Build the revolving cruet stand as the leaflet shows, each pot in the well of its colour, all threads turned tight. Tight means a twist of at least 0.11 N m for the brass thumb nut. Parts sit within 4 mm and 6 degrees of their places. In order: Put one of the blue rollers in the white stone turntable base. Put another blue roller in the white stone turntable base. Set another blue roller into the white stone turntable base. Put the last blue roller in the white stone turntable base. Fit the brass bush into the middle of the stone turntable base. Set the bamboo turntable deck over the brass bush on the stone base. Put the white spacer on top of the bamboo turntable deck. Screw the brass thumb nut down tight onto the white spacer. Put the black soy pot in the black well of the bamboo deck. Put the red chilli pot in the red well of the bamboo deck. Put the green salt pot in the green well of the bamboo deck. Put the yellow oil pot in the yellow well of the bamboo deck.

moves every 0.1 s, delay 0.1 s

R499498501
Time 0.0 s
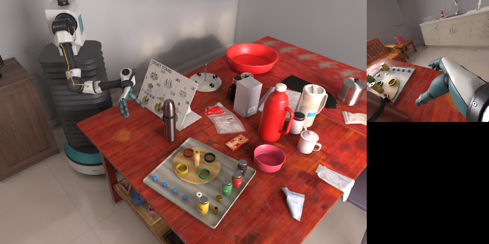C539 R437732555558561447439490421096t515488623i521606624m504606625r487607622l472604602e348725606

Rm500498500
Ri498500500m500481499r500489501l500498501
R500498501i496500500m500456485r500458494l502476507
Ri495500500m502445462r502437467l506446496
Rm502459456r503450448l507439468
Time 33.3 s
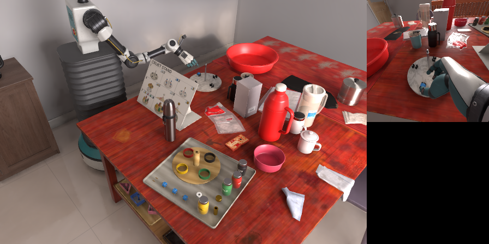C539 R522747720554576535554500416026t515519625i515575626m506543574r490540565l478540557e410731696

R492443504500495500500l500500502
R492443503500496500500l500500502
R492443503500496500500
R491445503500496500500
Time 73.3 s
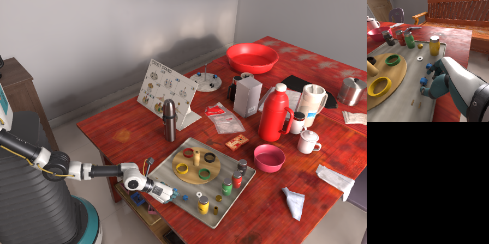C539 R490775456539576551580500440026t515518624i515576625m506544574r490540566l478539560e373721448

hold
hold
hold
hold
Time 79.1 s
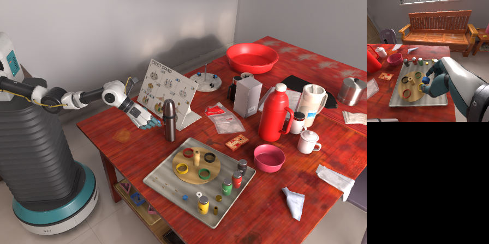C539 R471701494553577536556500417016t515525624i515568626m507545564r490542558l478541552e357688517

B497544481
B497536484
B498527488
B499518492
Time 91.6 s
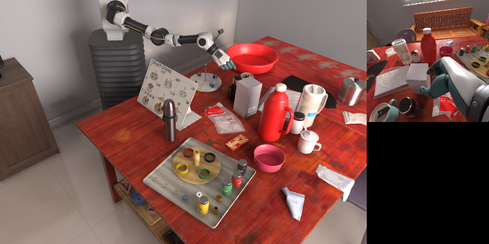C539 R573706626562575524536500407026t515519624i515575625m507544574r490540566l479539559e465683679

hold
B499499500
B497497500
B495494500
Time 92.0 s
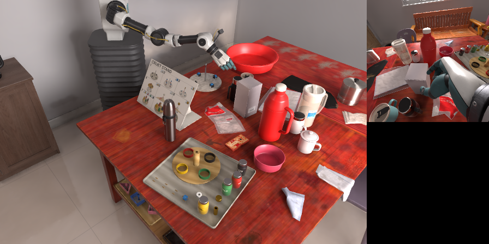C539 R573706626562575524536500407026t515519624i515575625m507544574r490540566l479539559e464683679

B493492501
B491489501
B489487501
B487485500
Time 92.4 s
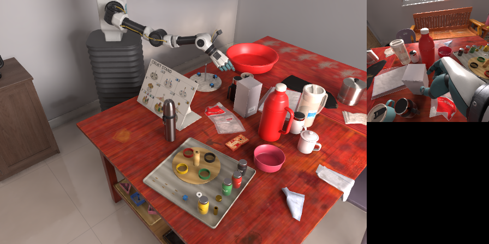C539 R570706623562575524537500407026t515519624i515575625m507544574r490540566l479539559e462683676

B485483501
B484481501
B482479501
B480477501
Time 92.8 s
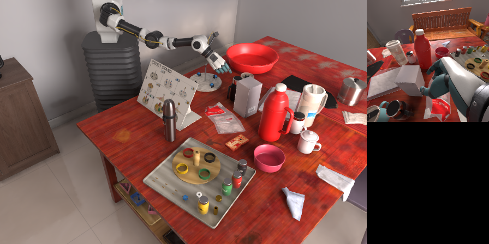C539 R564706615562575524537500407026t515519624i515575625m507544574r490540566l479539559e457683669

B478475501
B477473501
R497498501 B475472501
B473470502
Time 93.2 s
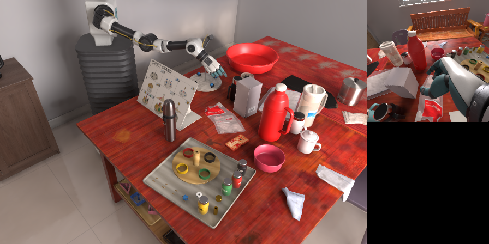C539 R556706605562575524537500407026t515519624i515575625m507544574r490540566l479539559e449683659

B473468502
B472466502
B471466502
B469465502
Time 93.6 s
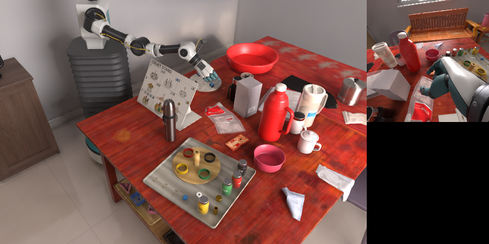C539 R546706592562575525538500407026t515519624i515575625m507544574r490540566l479539559e438683645

B468464502
B467462502
B467461502
B466460502
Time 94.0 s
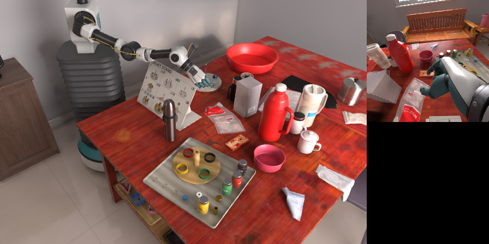C539 R535706578561575525538500408026t515519624i515575625m507544574r490540566l479539559e427683630

B465460502
B465461502
B465460502
B465459502
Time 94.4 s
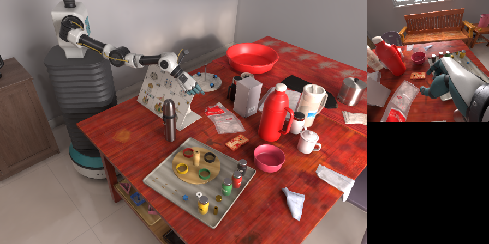C539 R522706561561575525539500408026t515519624i515575625m507544574r490540566l479539559e414683613

B465459502
B465459502
B465460502
B465460502
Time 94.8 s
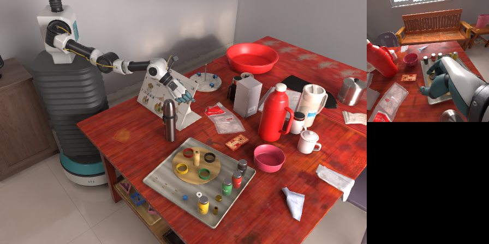C539 R508706542561575526539500408026t515519624i515575625m507544574r490540566l479539559e398683592

B466461502
B467461502
B467462502
B468463502
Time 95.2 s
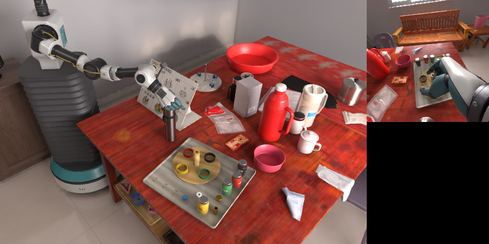C539 R496706526561575526540500408026t515519624i515575625m507544574r490540566l479539559e386683575

B469464502
B470465501
B471467501
B472468502
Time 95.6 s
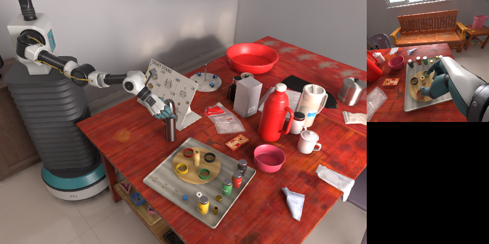C539 R486706513561575527540500408026t515519624i515575625m507544574r490540566l479539559e377683564

B473469502
B475471502
B477473501
B478474501
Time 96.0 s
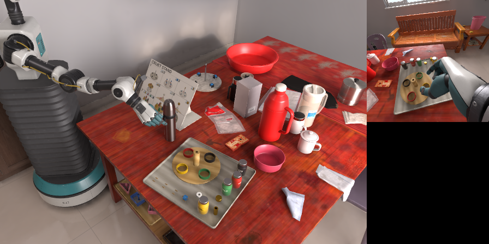C539 R477706501561575527541500409026t515519624i515575625m507544574r490540566l479539559e368683550

B480476501
B481478501
B483480501
B485483501
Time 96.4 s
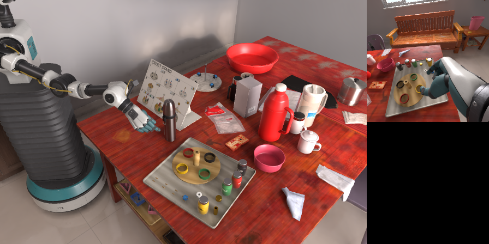C539 R470706491561575527541500409026t515519624i515575625m507544574r490540566l479539559e360683540

B487485501
B488487501
B490489501
B492491500
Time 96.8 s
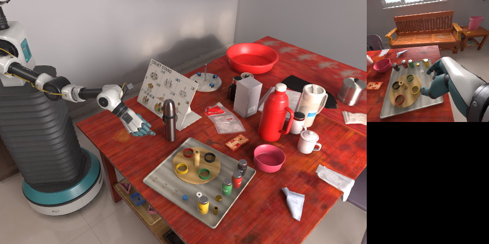C539 R466706485561575527541500409026t515519624i515575625m507544574r490540566l479539559e355683533

B495493500
B497496500
B498498501
B499497501
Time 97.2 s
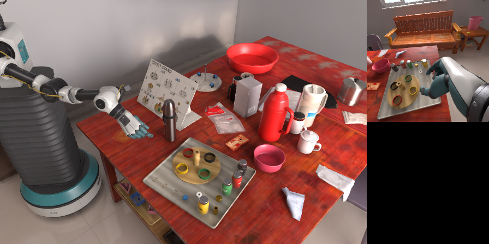C539 R464706482561575527541500409026t515519624i515575625m507544574r490540566l479539559e353683530

B500494503
B500489505
B500483508
B500478510
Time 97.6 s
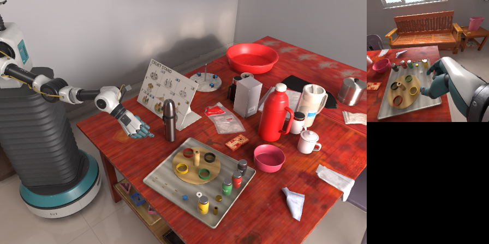C539 R466706482560575528542500409026t515519624i515575625m507544574r490540566l479539559e354683527

B500474513
B500469515
B501464517
B501461519
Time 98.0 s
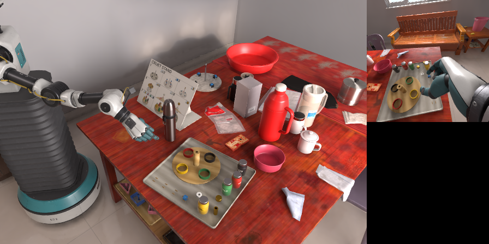C539 R471706478559575530546500411026t515519624i515575625m507544574r490540566l479539559e357683521

B501457521
B500454522
B501451523
B501448525
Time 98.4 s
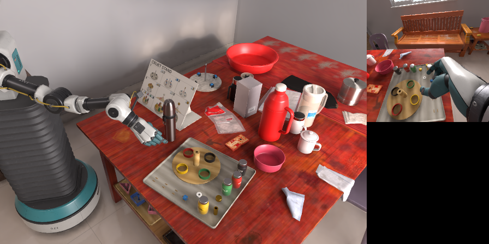C539 R481706472557575534551500414026t515519624i515575625m507544574r490540566l479539559e364683509

B501446526
B501444527
B501443528
B501442528
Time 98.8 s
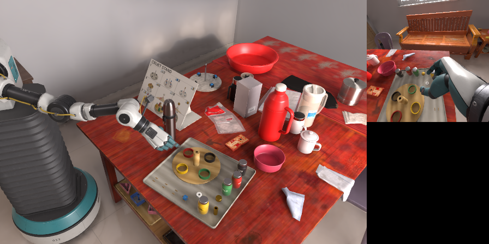C539 R493706466555575538557500418026t515519624i515575625m507544574r490540566l479539559e374683494

B501442528
B501442528
B501443528
B501443528
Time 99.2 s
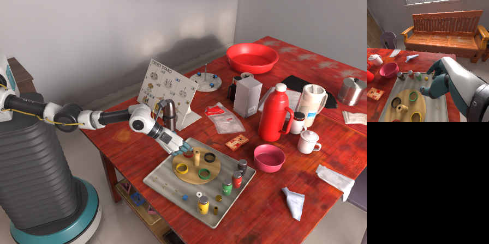C539 R506706461551575542564500423026t515519624i515575625m507544574r490540566l479539559e385683479

B501445526
B501446525
B501448525
B501452524
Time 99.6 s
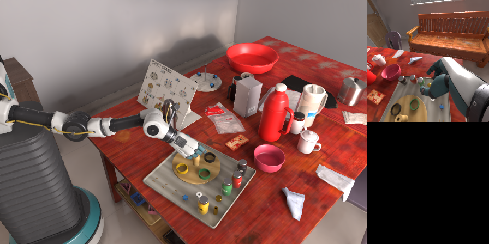C539 R519706457548575546569500428026t515519624i515575625m507544574r490540566l479539559e397683466

B500456522
B500459520
B500461518
B501465516
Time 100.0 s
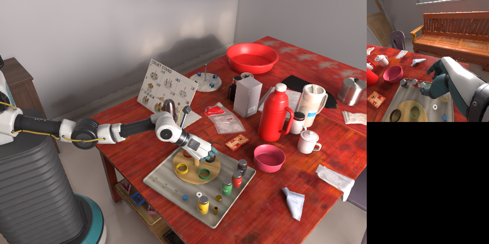C539 R530706455545575549574500432026t515519624i515575625m507544574r490540566l479539559e408683456

B501470514
B500475512
B500480510
B500485508
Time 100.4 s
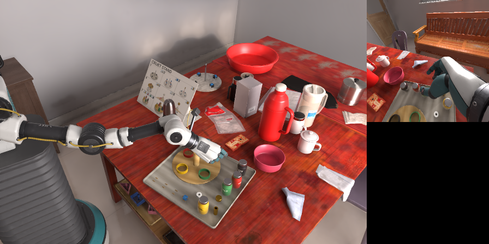C539 R538706453543575551576500435026t515519624i515575625m507544574r490540566l479539559e416683449

B500490505
hold
hold
hold
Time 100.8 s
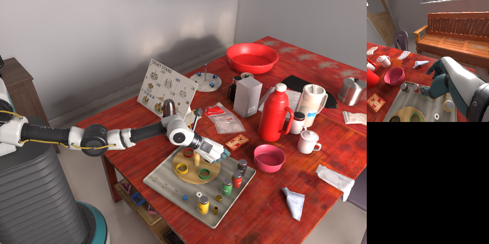C539 R539706453542575551577500436026t515519624i515575625m507544574r490540566l479539559e419683446

hold
hold
hold
hold
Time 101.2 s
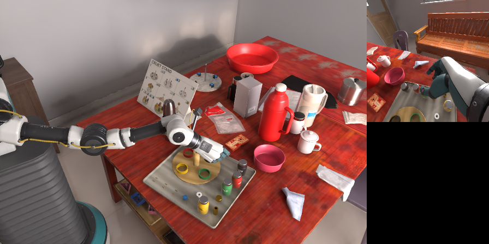C539 R539706453542575551577500436026t515519624i515575625m507544574r490540566l479539559e419683446

hold
hold
hold
R491508498t500499500
R483519496
